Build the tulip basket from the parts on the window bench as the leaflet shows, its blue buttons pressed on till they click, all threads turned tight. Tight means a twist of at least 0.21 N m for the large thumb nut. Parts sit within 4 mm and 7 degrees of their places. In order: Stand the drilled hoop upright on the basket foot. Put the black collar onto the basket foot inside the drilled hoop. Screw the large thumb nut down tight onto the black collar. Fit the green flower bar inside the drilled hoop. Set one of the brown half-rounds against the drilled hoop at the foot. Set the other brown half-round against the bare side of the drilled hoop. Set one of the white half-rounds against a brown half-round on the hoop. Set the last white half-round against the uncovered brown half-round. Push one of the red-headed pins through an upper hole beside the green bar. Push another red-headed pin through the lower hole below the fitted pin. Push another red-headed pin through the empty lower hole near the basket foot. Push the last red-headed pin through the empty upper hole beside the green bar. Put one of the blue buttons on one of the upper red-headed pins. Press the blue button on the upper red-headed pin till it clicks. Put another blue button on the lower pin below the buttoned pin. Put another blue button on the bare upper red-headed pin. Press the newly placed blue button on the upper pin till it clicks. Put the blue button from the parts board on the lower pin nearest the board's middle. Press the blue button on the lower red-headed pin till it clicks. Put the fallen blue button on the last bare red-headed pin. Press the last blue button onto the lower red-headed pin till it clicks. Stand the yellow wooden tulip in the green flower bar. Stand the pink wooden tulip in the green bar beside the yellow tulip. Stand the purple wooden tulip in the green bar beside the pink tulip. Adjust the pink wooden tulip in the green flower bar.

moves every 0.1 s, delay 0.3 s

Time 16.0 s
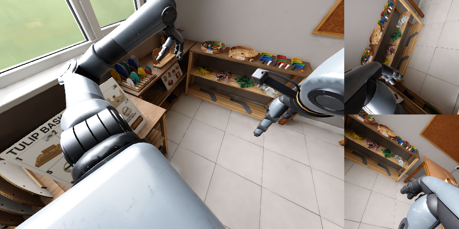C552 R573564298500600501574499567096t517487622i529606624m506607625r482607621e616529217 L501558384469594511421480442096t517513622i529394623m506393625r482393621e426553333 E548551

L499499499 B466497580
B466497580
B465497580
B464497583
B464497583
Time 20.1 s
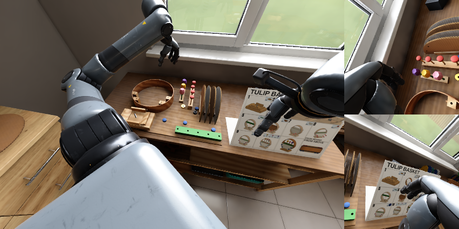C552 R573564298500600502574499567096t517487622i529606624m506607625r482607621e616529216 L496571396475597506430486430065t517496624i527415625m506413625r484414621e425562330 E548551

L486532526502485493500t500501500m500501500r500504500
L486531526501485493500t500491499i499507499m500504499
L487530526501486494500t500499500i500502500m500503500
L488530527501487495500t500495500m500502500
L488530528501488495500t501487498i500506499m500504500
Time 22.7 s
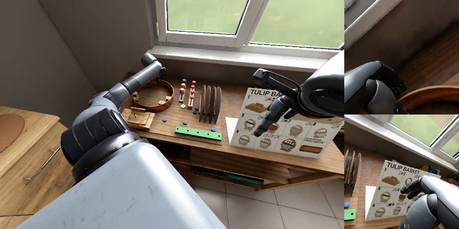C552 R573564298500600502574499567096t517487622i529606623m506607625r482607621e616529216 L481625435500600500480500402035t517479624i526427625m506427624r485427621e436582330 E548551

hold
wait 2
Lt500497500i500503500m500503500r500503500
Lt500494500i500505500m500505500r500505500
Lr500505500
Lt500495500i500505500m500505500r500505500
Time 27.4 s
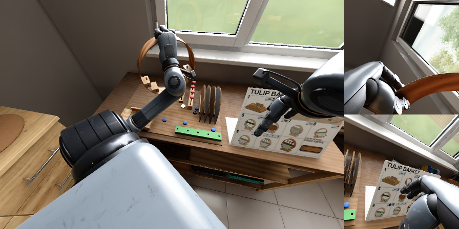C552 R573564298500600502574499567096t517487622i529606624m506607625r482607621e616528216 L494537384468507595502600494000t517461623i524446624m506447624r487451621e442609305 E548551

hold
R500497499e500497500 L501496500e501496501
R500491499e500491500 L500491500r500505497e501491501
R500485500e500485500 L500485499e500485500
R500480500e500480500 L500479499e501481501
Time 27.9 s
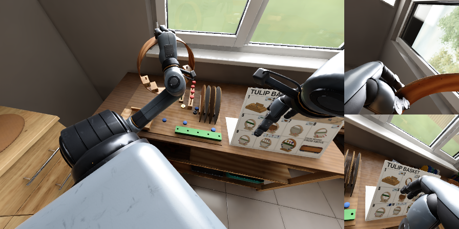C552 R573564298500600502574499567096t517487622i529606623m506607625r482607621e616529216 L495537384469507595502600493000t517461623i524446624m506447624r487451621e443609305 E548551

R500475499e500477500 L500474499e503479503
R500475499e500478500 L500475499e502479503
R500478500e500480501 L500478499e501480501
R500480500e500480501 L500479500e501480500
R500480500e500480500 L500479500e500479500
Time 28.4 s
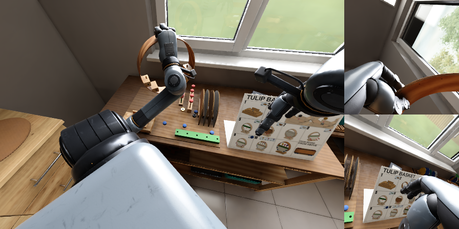C552 R573562298500600502574499567096t517487622i529606624m506607625r482607621e616528216 L495535384469507595502600493000t517461623i524446624m506447624r487451620e443608306 E548551

R500479499e500479500 L500479499e500479500
R500479499e500479500 L500479499e500480500
R500479499e500480500 L500479499e501480501
R500482500e500481500 L500481500e500480500
R500481500e500480500 L500480500e500480500
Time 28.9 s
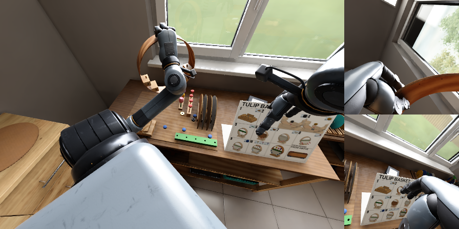C552 R573562298500600502574499567096t517487622i529606624m506607625r482607621e616528216 L495535384469507595502600493000t517461623i524446624m506447624r487451620e443608306 E548551

R500481500e500480500 L500480499e500480500
R500480499e500481500 L500480499e500480500
R500480499e500481500 L500479499e500480500
R500480499e500480500 L500479499e500480500
R500483500e500481500 L500482499e499480499
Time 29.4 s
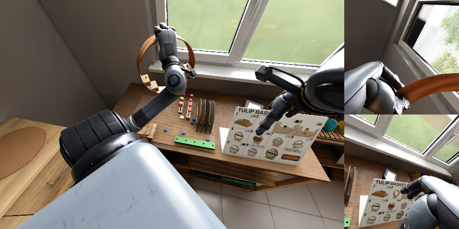C552 R573562298500600502574499567096t517487622i529606624m506607625r482607621e616528216 L495535384469507595502600493000t517461623i524446624m506447624r487451620e443608306 E548551

R500488500e501485500 L500489500e497482497
L499495500e498490497
hold
hold
hold
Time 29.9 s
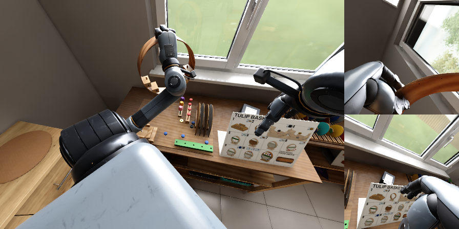C552 R573564298500600502574499567096t517487622i529606623m506607625r482607621e616529216 L495537384469507595502600494000t517461623i524446624m506447624r487451620e442609305 E548551

hold
hold
B500500507
B500500521
R499499500 B500500539
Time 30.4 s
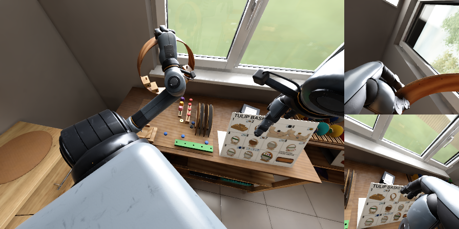C552 R573564298500600502574499567096t517487622i529606623m506607625r482607621e616529216 L495537384468507595502600493000t517461623i524446624m506447624r487451620e442609305 E548551

Lr500503498 B500500554
L496500501 B500500563
R497500501 L496499500500499500500 B500500569
B500500570
B500500569
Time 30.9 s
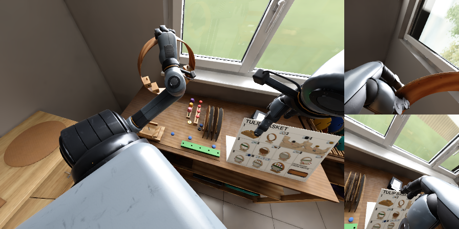C552 R573564298500600502574499567096t517487622i529606623m506607625r482607621e616529216 L494537384468507595502600493000t517461623i524446624m506447624r487451620e442609304 E548551

L501499499 B500500563
B500500553
B500500539
R501499499 B500500524
R502499498 L503499498 B500500509
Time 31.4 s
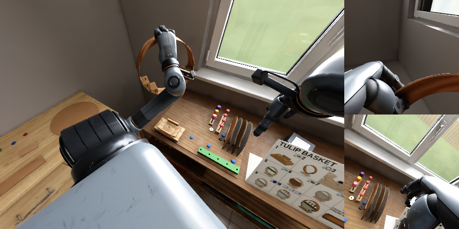C552 R573564298500600502574499567096t517487622i529606623m506607625r482607621e616529217 L494537384468507594502600493000t517461623i524446624m506447624r487451620e443609304 E548551

R503500497
hold
hold
R499499500 L499499500
L499499500
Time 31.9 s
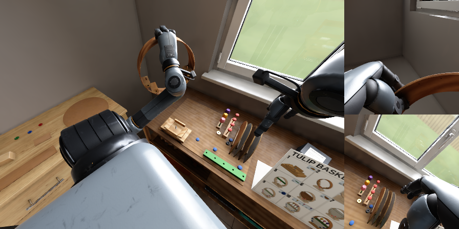C552 R573564298500600502574499567096t517487622i529606623m506607625r482607621e616529217 L495537384468507594502600494000t517461623i524446624m506447624r487451620e442609305 E548551

hold
L501499499500501500500
hold
hold
R498502500500504505500t500503501i500497501m500497500r500497500 L500503498500502500500
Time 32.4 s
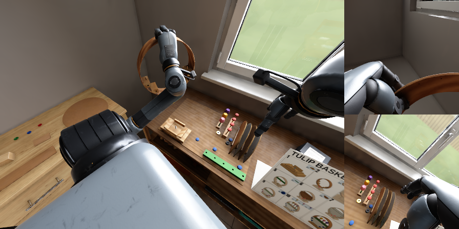C552 R573564298500600502574499567096t517487622i529606623m506607625r482607621e616529216 L495537384468507595502600493000t517461623i524446624m506447624r487451620e443609305 E548551

R497505501500508511500t500508502i499492501m500491500r501491500 L501506496500503500500i498524487r500503499
R496508502501511516500t500511501i499489501m500488500r501488500 L502507496500504500500
R495510502501514519500t500511501i499488500m500488500r501489500 L503508496500504500500
R495513503501516522500t500511500i499489500m500488500r501488500 L503509495501505500500
R494516504501516523500t500511500i499489500m500488500r501488500 L502510494501505500500
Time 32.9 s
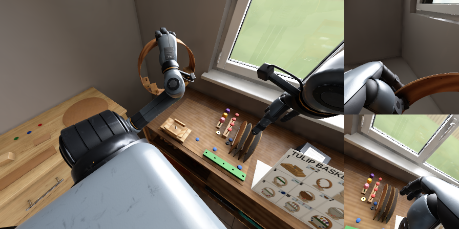C552 R571566298486599503580510559087t517495624i528597625m506599625r483598621e617532216 L495539383472507596502600493000t517461623i524446624m506447624r487450620e440609302 E548551

R492518504502516523500t500511500i499488500m500488500r501488500 L502510493500506501500
R490518504502517523500t500511500i499489500m500488500r501488500 L502511493500507501500
R489520504502517524500t500510500i499488500m500488500r501488500 L502512493501507500500
R488522505502516524500t500509500i500495500m500495500r500495500 L503513492501507500500
R487523505502516523500t500509500i499495500m500495500r500495500 L504515492500508500500
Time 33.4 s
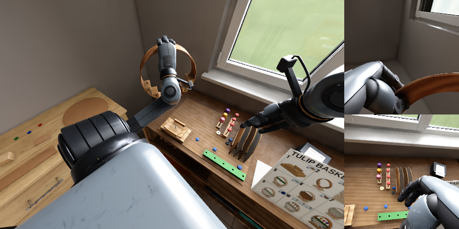C552 R566574301448584516583544534051t517512624i526579625m506580625r485579621e618545214 L497545380483506598500600494000t517461623i524446624m506447624r487450620e433607296 E548551

R487524505502516523500t500503499i500496499 L503516491500509500500
R486524505502516523500t501516496i499487497m500492498 L503516491500509500500
R485524505502517523500t500501500i500499500m500499500 L503516491501509501500
R484523505501517523500t501511498i500495499m500497499 L503517491501508501500
R484523505501516524500t499495502i500505502m500502501 L503517491500508500500e482485493
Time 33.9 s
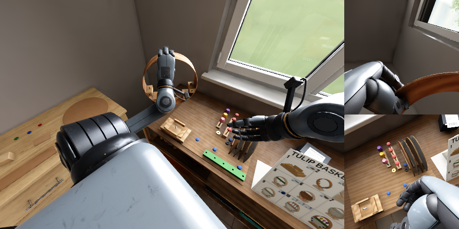C552 R558586305425554539563577513027t517525623i525567624m506570624r485571621e617563207 L500553376498505600499600495000t517461623i524446624m506447624r487450620e423603288 E548551

R485523505502516524500i500504501 L504516491500509500500
R485522505502516523500 L504517491500509501500
R485521504501516523500t500497500 L504516491500509501500
R484520504501516523500 L504516491500509500500
R485519505501516523500 L504516491501509500500
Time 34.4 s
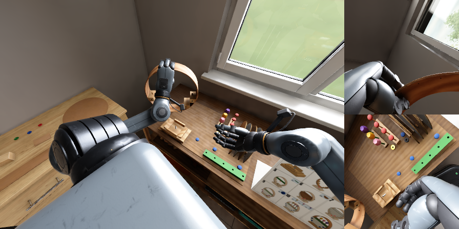C552 R549598309425518564525597501028t517525624i526570625m506570625r485570621e611581199 L503563371515503599497600497000t517461623i524446624m506447624r487451620e414595285 E548551

R486518505501516524500 L503515491501509500500
R486517505501517524500e470533483 L503515492500509501500
R486517504501516523500e467532484 L504516492500508501500
R486516504501516523500 L504515491501508500500
R487515505501516524500 L504515492501509500500
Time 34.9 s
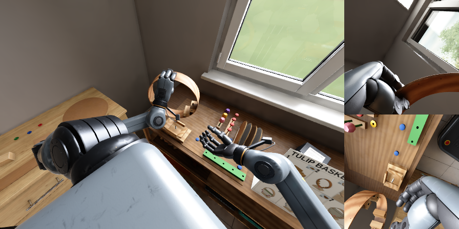C552 R541607313447487584480598502030t517524623i526570625m506570625r485570621e598599190 L505572366532502595496600499000t517461623i524446624m506447624r487451620e408587285 E548551

R487514505501516524500 L504514493500509501500
R487514505500516524500 L504514493500509501500
R487513505500516523500 L503513492501508500500
R488512506501516523500 L503512493501507500500
R489511507501516524500 L503512494500507501500
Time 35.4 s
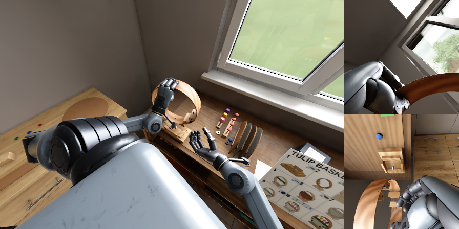C552 R535614316485470594442580516030t517524623i526570625m506570625r485570621e577613183 L509580362547501588495600501000t517461623i524446624m506447624r487451620e405581288 E548551

R489511508501516524500e489504508 L503511495500506501500
R490511508501516523500e513498519 L502510495500505500500
R492512508500516523500e506500520 L502509496501505500500
R494509509501515523500e486505515 L502509497501505500500
R494507510501514521500e476507512 L501508497500504500500
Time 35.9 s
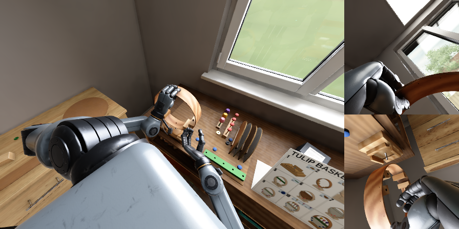C552 R530620320528472592421548539030t517524623i526570625m506570625r485570621e567617186 L511587358557501582495600503000t517461623i524446624m506447624r487451620e405579292 E548551

R496505511500511517500e478505512 L500507497500503500500
R500504510500508512500e483503510 L501506498
R503502506500504506500e491502506 L502503499500501501500
R502501502500501502500e497501502 L501501499
Re499500500
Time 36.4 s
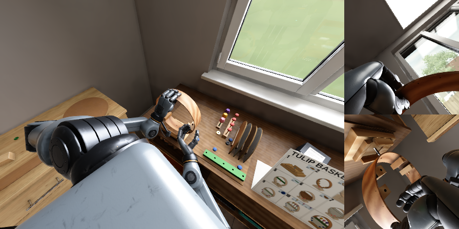C552 R529624326556486582421519558030t517524623i526570625m506570625r485570621e558620194 L512591357563500578495600504000t517461623i524446624m506447624r487450620e406578294 E548551

hold
hold
hold
hold
hold
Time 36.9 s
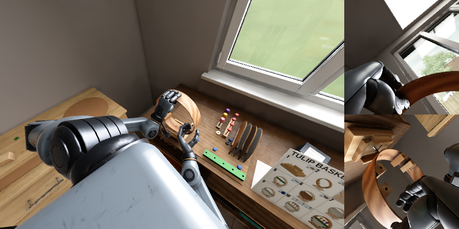C552 R530625326557487581421517559030t517524623i526570625m506570625r485570621e557620194 L511592357563500578494600504000t517461623i524446624m506447624r487451620e405578294 E548551

hold
L500499499
hold
L501499499
hold
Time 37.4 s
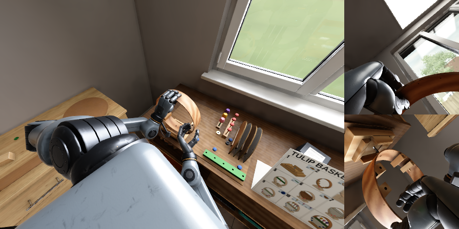C552 R530625326557487581421517559030t517524623i526570625m506570625r485570621e557620194 L511592357563500578494600504000t517461623i524446624m506447624r487451620e405578294 E548551

hold
L500499500
R503499505499501500500t500505500i499494500m500495500r500495500
R509497514498504500500
R512497518498504500500t500505500i499494500m500495500r501494500
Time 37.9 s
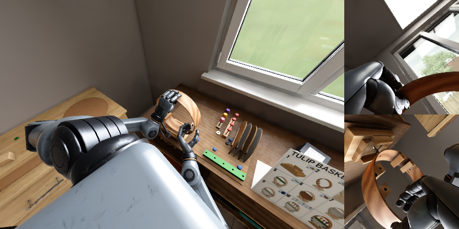C552 R530625326557487581421517559030t517524623i526570625m506570625r485570621e557620194 L512592357563501578494600504000t517461623i524446624m506447624r487451620e405578294 E548551

R512498517t500504500i500496500m500495500r500495500
R509499512t500504500
Rt500507498i500495498m500498499
Rt500501500i500499500m500499500 L500499499
hold
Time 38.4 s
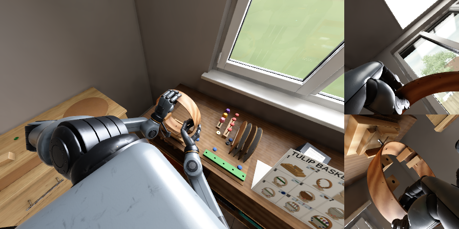C552 R535624334560488579423519561015t517531624i525562625m506562625r486562621e553620200 L512592357563501578494600504000t517461623i524446624m506447624r487451620e405578294 E548551

Rt500498501
hold
hold
hold
hold
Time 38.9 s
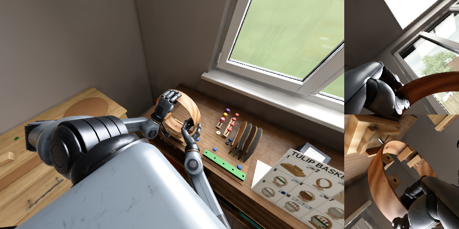C552 R535624334560488579423519561013t517532624i525561625m506561625r486562621e553620200 L512592357563501578494600504000t517461623i524446624m506447624r487451620e405578294 E548551

hold
Rt500503500i500496500m500497500r500497500
Rt500505500i499494500m500495500r501494500
Rt500505500i499494500m500495500
Rt500505500i499493500m500494500r501494500
Rt500505500m500494500r501494499
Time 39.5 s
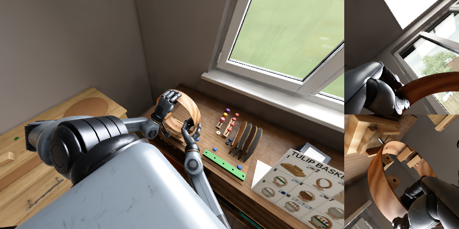C552 R535624334560488579423519561010t517533624i525559625m506560625r486560621e553620200 L512592357563501578494600504000t517461623i524446624m506447624r487451620e405578294 E548551

Rt500503499i500497498m500500499r500498499
Rt501507497i500497497m500500498r500497499
Ri500498498r500498499
Rt501509498i500495499m500497500r500498499
Lt506463479m500511494
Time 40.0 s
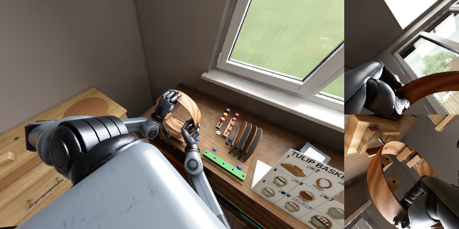C552 R535624334560488579423519561002t517536624i524554625m506554625r487555622e553620200 L512592357563501578494600504000t517461623i524446624m506447624r487451620e405578294 E548551

hold
hold
hold
hold
hold
